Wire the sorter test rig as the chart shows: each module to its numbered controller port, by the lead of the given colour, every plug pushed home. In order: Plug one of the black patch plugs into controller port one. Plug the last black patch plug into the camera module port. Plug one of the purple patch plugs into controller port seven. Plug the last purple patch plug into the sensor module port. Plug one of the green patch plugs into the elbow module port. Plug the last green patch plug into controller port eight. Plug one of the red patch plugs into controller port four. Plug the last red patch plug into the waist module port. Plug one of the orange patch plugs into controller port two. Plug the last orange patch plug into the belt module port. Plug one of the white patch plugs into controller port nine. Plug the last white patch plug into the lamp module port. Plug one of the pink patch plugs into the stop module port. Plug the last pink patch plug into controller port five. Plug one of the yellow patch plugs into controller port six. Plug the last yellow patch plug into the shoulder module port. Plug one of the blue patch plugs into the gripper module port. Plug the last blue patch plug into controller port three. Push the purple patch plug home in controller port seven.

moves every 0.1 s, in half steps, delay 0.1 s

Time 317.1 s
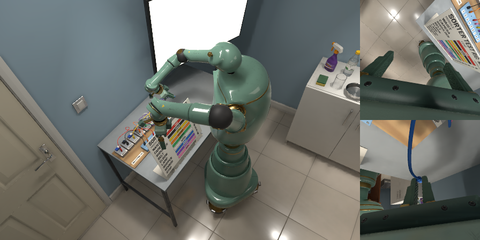C550 R457825574557579522465499594010e483755601 L460749431501600500503500600110e521675397

R412480400486524549500e488510477
R411484399487524555500
R412490397489524559500
R413496395490522563500
R413502395492520567500
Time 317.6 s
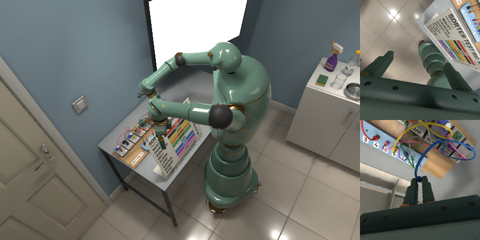C550 R434821547518598503487499599010e479757593 L460749431501600500503500600110e521675397

R415506397495520570500
R422520398498520570500
R432536401501518569500
R459564419500514564500
R486586443501510554500
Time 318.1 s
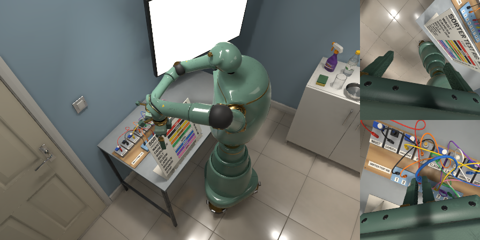C550 R414827520460592503505499600010e476764580 L460749431501600500503500600110e521675397

R509594465501504533500
R518586479
R518570489
R515552492
R510528495
